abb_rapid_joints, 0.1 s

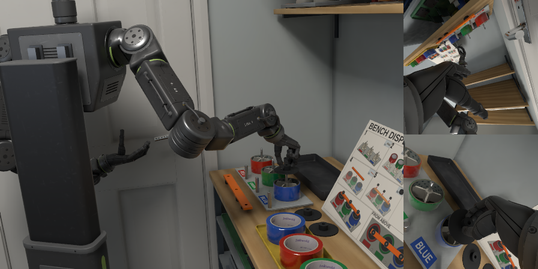R joints -41 32 42 109 30 -56 29, 262 -577 119, 0 0 -100, 71 -71 0, 18, tips 13 25 104, 20 55 105, 5 55 105, -8 35 48, -18 34 43. L joints -21 10 -36 91 137 -60 57, 251 -72 204, 28 -39 88, -1 91 41, 81, tips 13 10 103, 18 -89 104, 3 -90 105, -11 -90 102, -24 -88 86. Torso joints 920. Base. Camera -1088 -735 607, 92 29 -27, 28 -96 -7
T_ROB_R: MoveAbsJ [-41.0,31.6,42.1,108.9,30.2,-56.3,28.5], vmax, fine, tool0;
T_ROB_R: g_MoveTo 17.9;
T_ROB_R: Set_thumb [12.8,24.6,103.9];
T_ROB_R: Set_index [19.6,55.2,105.2];
T_ROB_R: Set_middle [4.7,54.9,104.7];
T_ROB_R: Set_ring [-8.4,34.7,47.8];
T_ROB_R: Set_little [-18.2,34.5,43.1];
T_ROB_L: MoveAbsJ [-20.6,10.3,-35.6,91.4,137.4,-59.8,56.7], vmax, fine, tool0;
T_ROB_L: g_MoveTo 80.6;
T_ROB_L: Set_thumb [12.6,10.5,103.3];
T_ROB_L: Set_index [17.7,-89.1,104.2];
T_ROB_L: Set_middle [3.3,-89.6,105.2];
T_ROB_L: Set_ring [-10.5,-90.1,102.1];
T_ROB_L: Set_little [-23.6,-87.9,85.7];
Set_torso [919.8];
Set_base [0.0,0.0,0.0];

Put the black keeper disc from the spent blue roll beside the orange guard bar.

T_ROB_R: MoveAbsJ [-44.5,25.3,46.0,117.1,26.0,-61.5,33.9], vmax, fine, tool0;
T_ROB_R: g_MoveTo 2.9;
T_ROB_R: Set_thumb [13.9,43.2,97.0];
T_ROB_R: Set_index [18.4,46.6,102.7];
T_ROB_R: Set_middle [5.3,46.4,101.6];
T_ROB_R: Set_ring [-9.0,35.2,47.3];
T_ROB_R: Set_little [-18.1,34.9,42.6];
T_ROB_L: MoveAbsJ [-20.7,10.3,-35.6,91.5,137.5,-59.9,56.7], vmax, fine, tool0;
T_ROB_L: Set_thumb [12.6,10.3,103.3];
Set_base [-0.1,0.1,0.0];
